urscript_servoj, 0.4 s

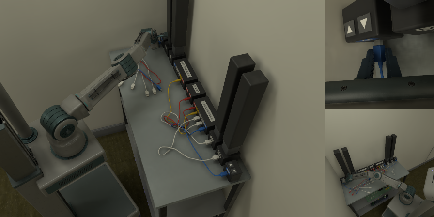R joints -9 81 54 43 -69 32 81, 822 389 30, 56 38 -74, -28 -75 -60, 18. Torso joints 545. Base. Camera -2 -788 1168, 37 50 -78, 81 -59 0
servoj([-0.1594, 1.4135, 0.9359, 0.7477, -1.2074, 0.5593, 1.4070])
rq_move(213)
set_torso([0.545])
set_base([0.000, 0.000, 0.0000])

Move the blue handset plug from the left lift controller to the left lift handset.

servoj([-0.1997, 1.4856, 1.0045, 0.5640, -1.1494, 0.6143, 1.2390])
rq_move(255)
set_base([0.000, 0.000, 0.0015])
